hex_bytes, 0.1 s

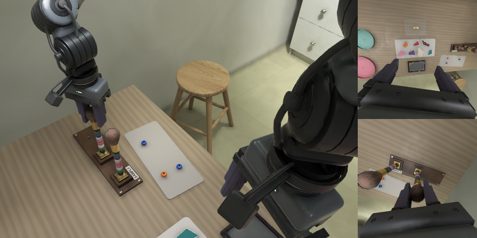R -212 593 582, 0 100 0, -93 0 37, 32. L 96 384 197, -17 98 5, -44 -12 89, 94. Base. Camera 759, 0 71 70, 100 0 0

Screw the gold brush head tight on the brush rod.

8027FB801805807A71B83800800800800800800000800800800
